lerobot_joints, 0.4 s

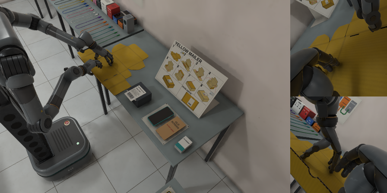R joints -10 30 -46 118 -28 -36 47, 455 -39 79, 40 18 -90, 83 35 44, 50, tips 18 12 124, 26 78 125, 6 78 124, -15 78 121. L joints 36 42 -64 97 38 -42 20, 560 52 18, 2 0 -100, -71 71 -1, 96, tips 17 11 122, 29 -104 124, 6 -105 124, -18 -103 121. Torso joints 717. Base. Camera 138 -1083 1125, 35 50 -79, 83 -56 1
{"right_j1.pos": -10.4, "right_j2.pos": 29.5, "right_j3.pos": -46.0, "right_j4.pos": 118.3, "right_j5.pos": -27.7, "right_j6.pos": -35.9, "right_j7.pos": 47.1, "right_grip.pos": 52, "right_thumb_x.pos": 17.7, "right_thumb_y.pos": 11.6, "right_thumb_z.pos": 123.8, "right_index_x.pos": 26.4, "right_index_y.pos": 77.7, "right_index_z.pos": 124.6, "right_middle_x.pos": 5.6, "right_middle_y.pos": 77.6, "right_middle_z.pos": 124.5, "right_ring_x.pos": -15.3, "right_ring_y.pos": 77.8, "right_ring_z.pos": 121.0, "left_j1.pos": 35.6, "left_j2.pos": 41.7, "left_j3.pos": -63.6, "left_j4.pos": 96.7, "left_j5.pos": 38.0, "left_j6.pos": -41.8, "left_j7.pos": 20.1, "left_grip.pos": 100, "left_thumb_x.pos": 17.4, "left_thumb_y.pos": 10.6, "left_thumb_z.pos": 122.4, "left_index_x.pos": 28.9, "left_index_y.pos": -104.1, "left_index_z.pos": 124.1, "left_middle_x.pos": 5.6, "left_middle_y.pos": -104.6, "left_middle_z.pos": 124.3, "left_ring_x.pos": -17.7, "left_ring_y.pos": -103.4, "left_ring_z.pos": 120.6, "t1.pos": 717.2, "forward.pos": 0.0, "left.pos": 0.0, "turn_left.pos": 0.0}

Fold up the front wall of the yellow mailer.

{"right_j1.pos": 1.1, "right_j2.pos": 29.5, "right_j3.pos": -46.2, "right_j4.pos": 111.7, "right_j5.pos": -15.3, "right_j6.pos": -40.1, "right_j7.pos": 43.9, "right_grip.pos": 31, "right_thumb_x.pos": 16.4, "right_thumb_y.pos": 22.4, "right_thumb_z.pos": 122.9, "right_index_x.pos": 26.8, "right_index_y.pos": 77.7, "right_index_z.pos": 124.6, "right_middle_x.pos": 5.6, "right_middle_y.pos": 78.0, "right_middle_z.pos": 124.4, "right_ring_x.pos": -15.8, "right_ring_y.pos": 78.2, "right_ring_z.pos": 121.0, "left_j1.pos": 36.1, "left_j2.pos": 41.1, "left_j3.pos": -64.5, "left_j4.pos": 95.3, "left_j5.pos": 40.0, "left_j6.pos": -41.9, "left_j7.pos": 18.7, "left_grip.pos": 100, "left_thumb_x.pos": 17.6, "left_thumb_y.pos": 8.9, "left_thumb_z.pos": 123.0, "left_index_x.pos": 28.5, "left_index_y.pos": -103.8, "left_index_z.pos": 124.8, "left_middle_x.pos": 5.6, "left_middle_y.pos": -105.2, "left_middle_z.pos": 125.0, "left_ring_x.pos": -17.9, "left_ring_y.pos": -103.5, "left_ring_z.pos": 120.5, "t1.pos": 716.3, "forward.pos": 0.0, "left.pos": 0.0, "turn_left.pos": 0.0}
